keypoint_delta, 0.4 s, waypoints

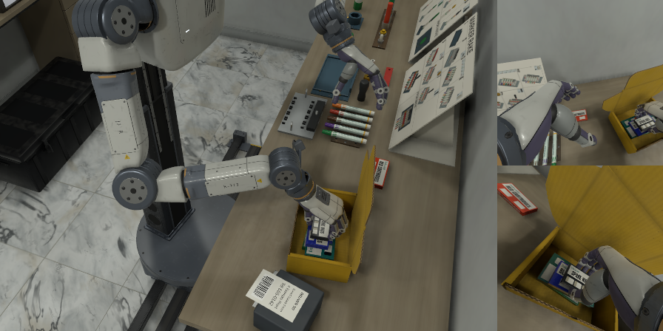R 180 922 647, 0 100 0, 98 0 -21, 41, tips 15 16 125, 21 72 126, 4 72 126, -13 72 122, -27 68 109. L 269 729 877, -11 85 -51, -98 1 22, 94, tips 15 7 124, 21 -101 124, 4 -102 125, -13 -102 121, -28 -100 105. Base. Camera 986, 0 74 67, 100 0 0

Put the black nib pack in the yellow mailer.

R500480500485501503516501496t500494500i500510500m500509500r500508500l500514500 L519529432518499495481501506t500497501i500518501m500516500r500517500l500514504 B500500500
